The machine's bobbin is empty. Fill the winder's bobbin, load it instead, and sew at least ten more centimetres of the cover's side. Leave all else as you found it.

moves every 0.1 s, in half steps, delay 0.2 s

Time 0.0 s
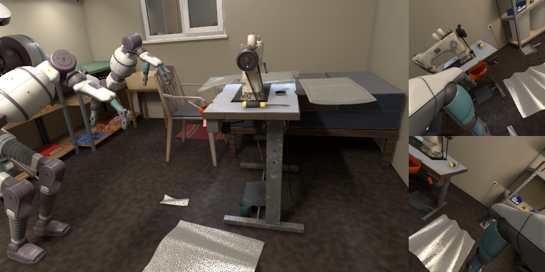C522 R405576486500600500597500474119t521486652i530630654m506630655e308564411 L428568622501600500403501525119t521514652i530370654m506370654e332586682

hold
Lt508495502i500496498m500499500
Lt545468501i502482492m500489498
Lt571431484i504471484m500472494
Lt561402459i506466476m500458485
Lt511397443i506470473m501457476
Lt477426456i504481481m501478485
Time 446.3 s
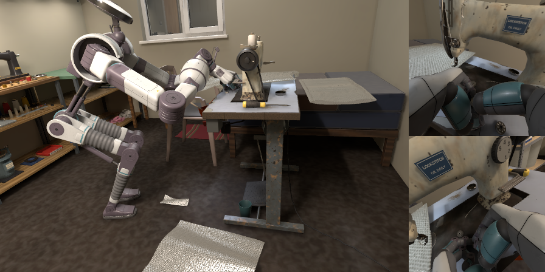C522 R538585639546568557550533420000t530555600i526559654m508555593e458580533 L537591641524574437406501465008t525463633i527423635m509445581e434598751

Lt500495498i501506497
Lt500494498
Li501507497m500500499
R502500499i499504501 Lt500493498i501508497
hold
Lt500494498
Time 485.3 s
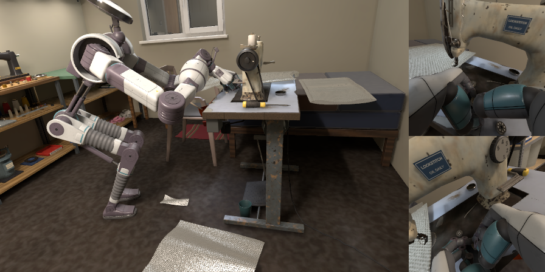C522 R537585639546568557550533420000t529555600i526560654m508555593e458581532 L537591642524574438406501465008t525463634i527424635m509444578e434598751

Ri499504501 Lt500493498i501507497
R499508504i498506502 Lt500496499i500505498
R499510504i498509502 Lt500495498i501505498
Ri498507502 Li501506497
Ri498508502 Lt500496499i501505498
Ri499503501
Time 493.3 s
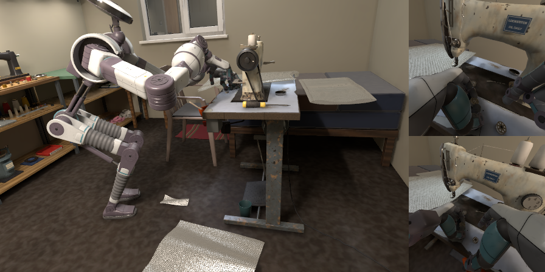C522 R519575627500597526600501493056t522507653i522612655m508555593e453557511 L537591642524574438406501465007t525462633i527424635m509444578e434598751

R509508496482466496500t502511485i501490491 Li500505498
R517512498482466498500t502510482i502490486 Li501506497
R524512502482466496500t501507488i502492485e511486507 Lt501492498i501508497
R528512505482466496500t500507495i502492490e514486510 Lt501491497i501509496
R530512505484470496500t500506499i502491496e514490512 Lt501490497i502510496
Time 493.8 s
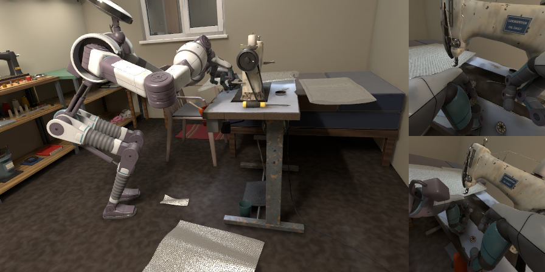C522 R522578625498599510597500523030t524524635i524594639m508555593e454554511 L537591642524574438406501465008t525462633i527424635m509444578e434598751

R526512504488476497500t500506499i501491499
R518508504493484496500t500506500 Li502509496
Rt500498499i500496499
Rt501502499i501493498m500500497
Rt500499500i500500501m500499500
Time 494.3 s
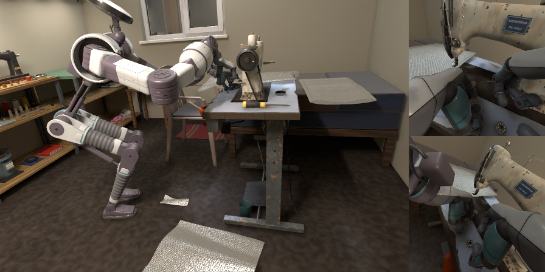C522 R527580626500600500591500541016t524532633i526583635m508555593e456553513 L537591642524574438406501465007t525462633i527425635m509444578e434598751

Rt500503501i500502501m500500501
Rt500498501 Lt501491497i501508496
Rt516506503i499512504m500501507
Rt545527500i500545510m498513538
Rt557551486i505574498m497566561
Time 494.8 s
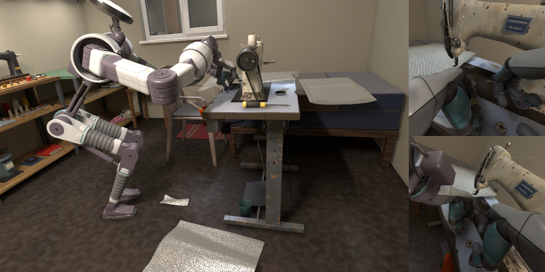C522 R527580626500600500591500541017t528532635i526585637m508554595e456553513 L537591642524574438406501465007t525462633i527424635m509444578e434598751

Rt542567467i509569484m498619532
Rt504569458i511545476m500615488
Rt485549468i508520484
Rt493521481i504505495m501513490
Rt496502499i497487512m500490509
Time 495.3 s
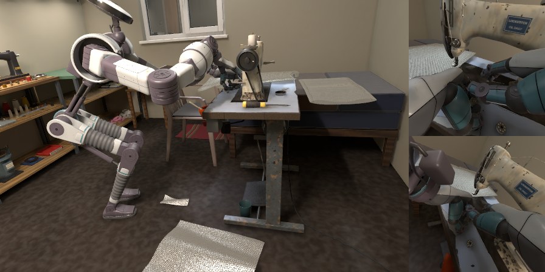C522 R527580626500600500591500541037t581621595i536674623m506684631e456553513 L537591642524574437406501465007t525462633i527424635m509444578e434598751

Rt497480513i489452532m499442526
Rt485463519i489413532m500391500
Rt471451510i495406515m502395458
Rt461451496i499441501m504438443
Rt473467492i500475496m502482465
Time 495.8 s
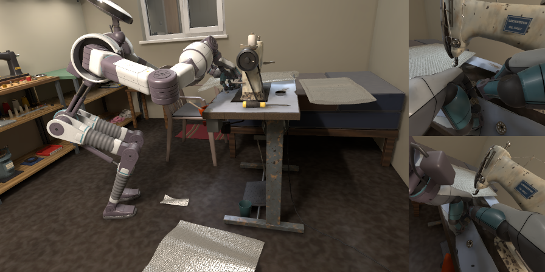C522 R527580626500600500591500541000t560591608i525589659m506572633e456553513 L537591642524574438406501465007t525462633i527424635m509444578e434598751

Rt484481497
Rt494496496i500496499m500499493
R500500500t498498499i500497499
R498500500504506501500t498498498
R494500501510516502500
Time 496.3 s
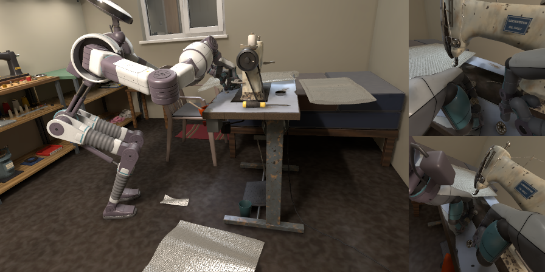C522 R527580626500600500591500541000t532556602i525564655m508554594e456553513 L537591642524574438406501465007t525462633i527424635m509444578e434598751

R489500502516524504500t498499498i501496499
R487500503518530502500i501496499
R487502503520532503500i500498499
R485502503522532503500i500499500
R485502503521532505500i500501500e488512491
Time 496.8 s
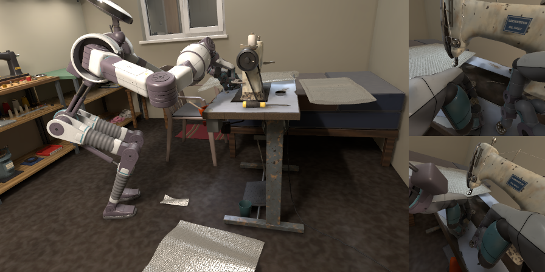C522 R524580627499599513598498521000t530555600i526559653m508554593e454557511 L537591642524574438406501465007t525462633i527424635m509444578e434598751

R485502505519534505500i500499500
R486500505519534505500i500500501
R485502505520532503500 Lt501492497i501507497
R485502501520532503500 Lt501491497i501508497
R488504499520532503500
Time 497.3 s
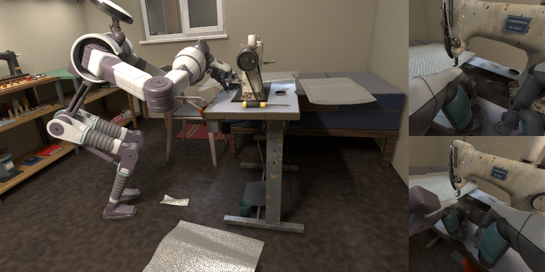C522 R521580629503595532600500492000t529555600i526561654m508554593e451561510 L537591642524574437406501465007t525462633i527424635m509444578e434598751

R492504498521534505500
R497506495521534505500e492518500 Li502509496
R499504494519532505500
R500504492520532503500
R499504494520532503500
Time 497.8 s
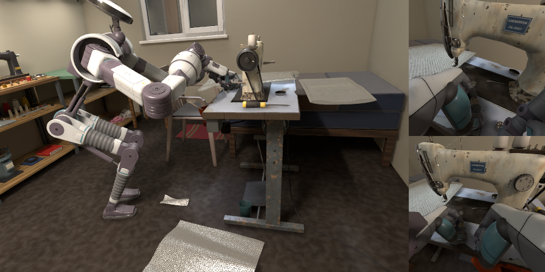C522 R519580628511588547593507464000t529555600i526560654m508554593e448566510 L537591642524574438406501465007t525462633i527424635m509444578e434598751

R499506494520534503500
R499504494519534505500
R499506494519532505500e494520507 Lt501492497i501508496
R499504494520532503500 Lt501491497
R499504494520532503500
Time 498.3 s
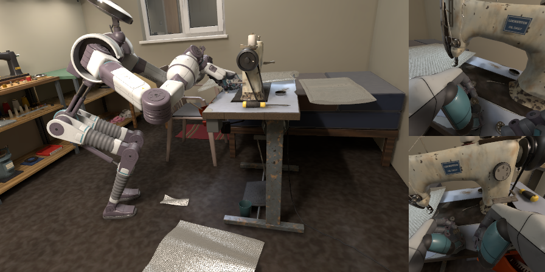C522 R520581627524579557579519441000t529555600i526560654m508554593e446573511 L537591642524574438406501465007t525462633i527424635m509444578e434598751

R499506496521534505500 Lt501494498i501506498
R501508494519532505500e499522512 Li501505498
R513514491514524501500 Li501506498
R521520489508514500500 Lt501492498i501507497
R520516493504506501500 Lt501491497i501508496
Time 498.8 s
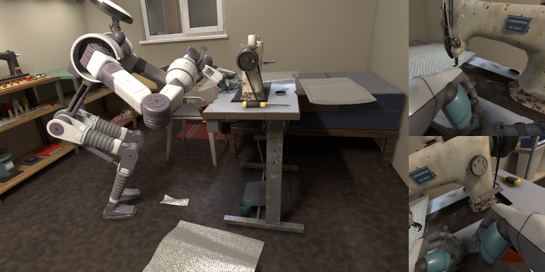C522 R521582625538569561560532427000t529555600i526560654m508554593e445578513 L537591642524574438406501465008t525462633i527424635m509444578e434598751

Lt500494498i500505497
Li501506498
Lt500492497i501507497
Lt501495498i501505498
R500502498
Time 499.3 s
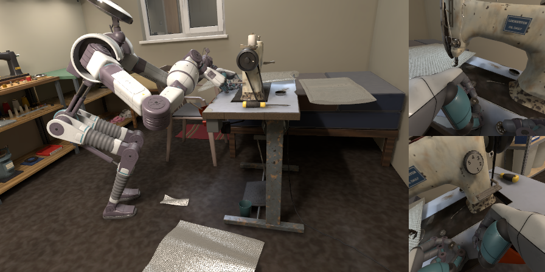C522 R523584624539568562558534426000t529555600i526560654m508554593e444580514 L537591642524574438406501465008t525462633i526424635m509444578e434598751

R500506500
R500506500 Lt500495499
R500504500
R500502498
Lt500494498i501506498
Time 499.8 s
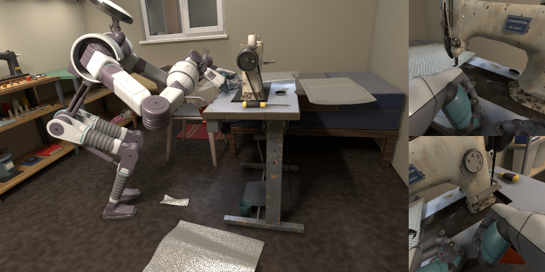C522 R523585624539568562558533426000t529555600i526560654m508554593e444580513 L537591642524574438406501465008t525463633i527424635m509444578e434598751

R500504498 Lt500493497i501507497
R500502500 Lt500492497i501508497
Lt500491497
Lt501490497i502509496
Lt501490496i502510495
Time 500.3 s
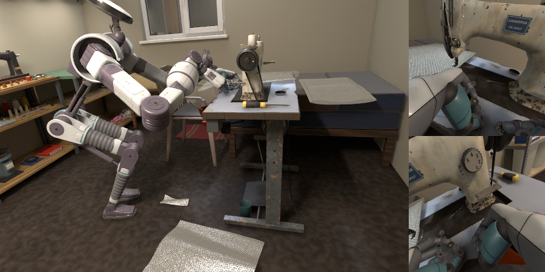C522 R523585624539568562558533426000t529555600i526560654m508554593e444580513 L537591642524574438406501465008t525462633i527424635m509444578e434598751

Li502510496
R500502500 Lt501492497i501508497
R500504500 Lt500495498i500505498
Lt500496499i500504498
Li501505498
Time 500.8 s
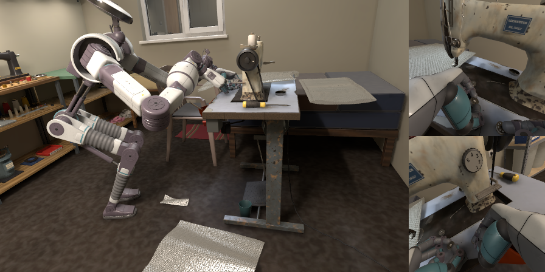C522 R523586624539568562558533426000t529555600i526560654m508554593e444580513 L537591642524574438406501465008t525462633i526424635m509444578e434598751

Lt501494498i501506497
Lt501493498i501507497
Lt501492497i502508497
R500502500 Lt500495499i501505499
R500504500
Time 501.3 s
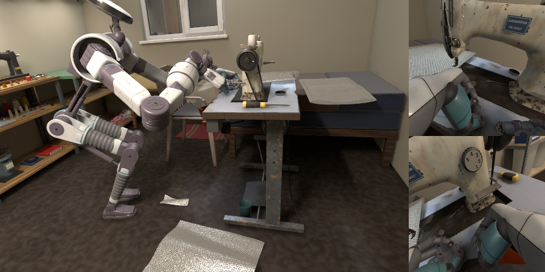C522 R523586624539568562558533426000t529555600i526560654m508554593e444580513 L537591642524574438406501465008t525462633i527424635m509444578e434598751

Ri500499500 Li500505498
Lt501494498i501506497
Lt501493498i501507497
Ri499500500 Lt500492497
Lt500491497i501508496
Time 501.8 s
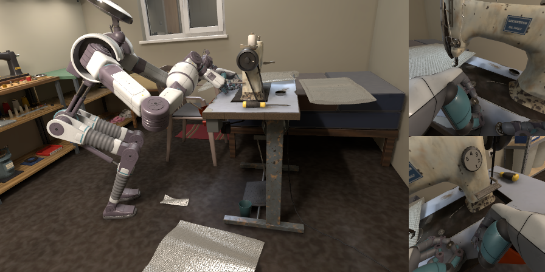C522 R523586624539568562558533426000t529555600i526558653m508554593e443580513 L537591642524574438406501465008t525463633i527424635m509444578e434598751

Li502509496
R500504500i499501500 Lt501491497
Lt501490496
hold
Ri499502501 Lt501492497i501508496
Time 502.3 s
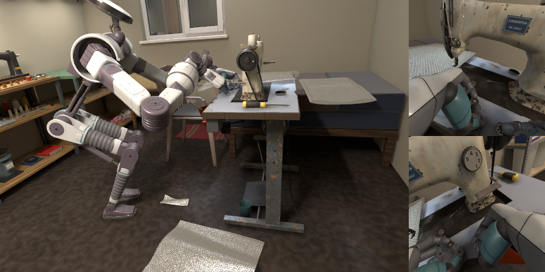C522 R523586624539568562558533426000t529554600i526558653m508554593e443581513 L537591642524574438406501465007t525462633i527424635m509444578e434598751

Ri499503501 Lt501493498i501507497
Lt500496499i500505498
Li500504499
R502502500i499503501 Lt500495498i500505498
R502496500 Lt501494498i501506497
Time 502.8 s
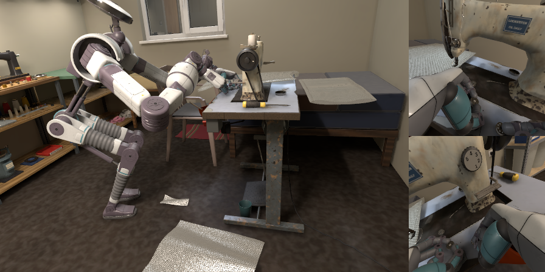C522 R523586624539568562558533426000t529554600i526559653m508554593e443581513 L537591642524574438406501465008t525463633i526424635m509444578e434598751

R501492502i499503501 Lt500493498i501507497
R502494509 Lt501492497i502508496
R502498511i500499500 Lt501491497i502509496
R502502507 Lt501490497
R501502502i500498500 Lt501491497
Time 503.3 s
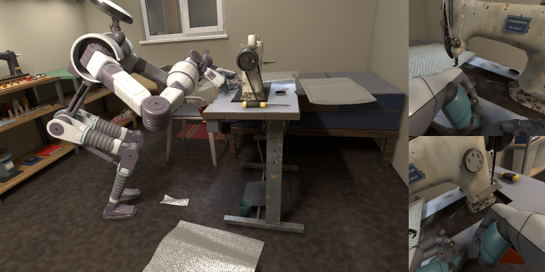C522 R524585625539568562558533426000t529555600i526561654m508554593e445581515 L537591642524574438406501465008t525462633i527424635m509444578e434598751

Lt501490496i501509496
Lt501492497i501508497
Lt500495498i500505498
Lt500496499i500504499
hold
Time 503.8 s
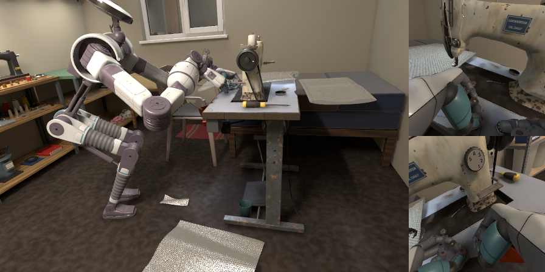C522 R524585626539568562558533426000t529554600i526560654m508554593e445581515 L537591642524574438406501465008t525462633i527424635m509444578e434598751

R500502500 Lt500495499i501505498
R500504500 Lt500494498i501506497
Lt500493498i501507497
Lt500492497i501508497
Lt501491496i502509496
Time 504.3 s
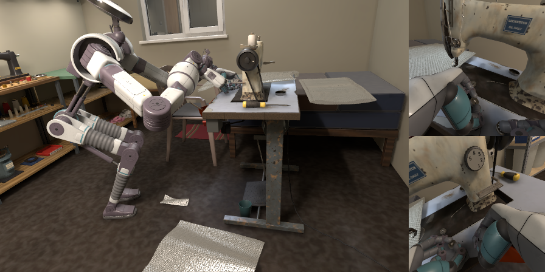C522 R524586626539568562558533426000t529554600i526560654m508554593e444581515 L537591642524574438406501465008t525463633i526424635m509444578e434598751

Lt501490497
Lt500492497i501507496
R500502500 Lt500495499i500505498
R500504500 Lt500496499i500504498
Lt501494498i501506498
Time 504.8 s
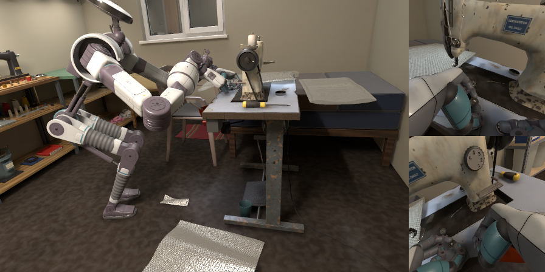C522 R524586626539568562558533426000t529554600i526560654m508554593e444581515 L537591642524574438406501465008t525462633i527424635m509444578e434598751

Li501507497
Lt500493498
Lt500496499i501504498
Lt500495499i501505498
Lt500494498i501506497
R500504500 Lt500492497i501508497
R500506500 Lt501491497
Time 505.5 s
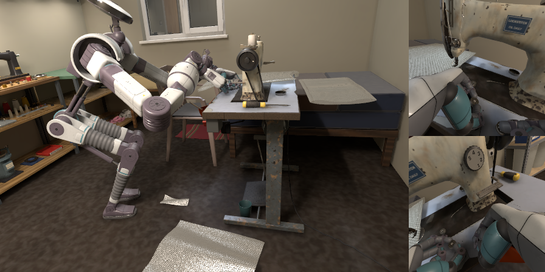C522 R524586626539568562558533426000t529554600i526559654m508554593e444581515 L537591642524574438406501465008t525463633i527424635m509444578e434598751

Ri500501500 Lt501490496i502509496
Li502510495
Lt500493498i501507497
Ri499503501 Lt500496499i500504498
hold
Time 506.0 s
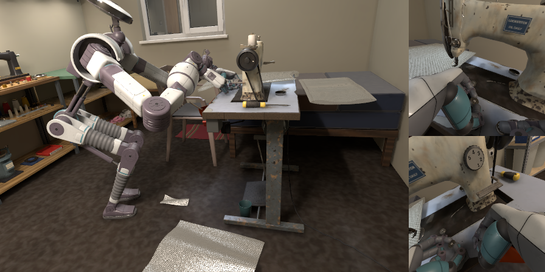C522 R524586626539568562558533426000t529554600i526558653m508554593e444581515 L537591642524574438406501465007t525462633i527424635m509444578e434598751

Lt500494498i501506498
R500508502
Re502496499
hold
hold
Li501507497
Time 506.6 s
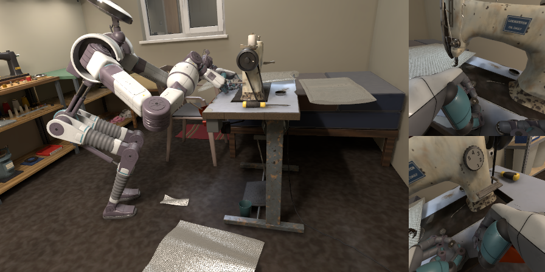C522 R524586625540568562558533426000t529554600i526559653m508554593e444581514 L537591642524574438406501465008t525462633i526424635m509444578e434598751

Lt500493498i501508497
Ri499503501 Lt501495499i501506498
R500500500 Lt501496499i501504498
R502494500 Lt501495498i501505497
R504494499 Lt500494498i501506497
